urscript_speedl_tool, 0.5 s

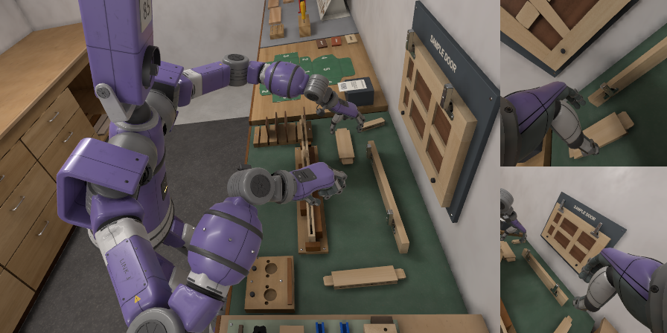R 63 582 514, 32 93 18, 86 -37 35, 38, tips 15 20 124, 24 73 126, 6 73 125, -10 40 66. L 207 790 996, -3 99 13, -100 -4 1, 79, tips 15 0 125, 24 -94 125, 6 -94 125, -10 -40 66. Base. Camera 908, -13 67 73, 98 19 0

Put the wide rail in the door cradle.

speedl(in_tool([0.000, 0.000, 0.000, 0.00, 0.00, 0.00]), a=5) # right
rq_move(156) # right
set_thumb([0.000, 0.000, 0.000]) # right
set_index([0.000, 0.000, 0.000]) # right
set_middle([0.000, 0.000, 0.000]) # right
set_ring([0.000, 0.000, 0.000]) # right
speedl(in_tool([-0.042, -0.006, 0.111, 0.08, -0.13, 0.13]), a=5) # left
rq_move(45) # left
set_thumb([0.000, 0.000, 0.000]) # left
set_index([0.000, 0.000, 0.000]) # left
set_middle([0.000, 0.000, 0.000]) # left
set_ring([0.000, 0.000, 0.000]) # left
set_base([0.000, 0.000, 0.000])
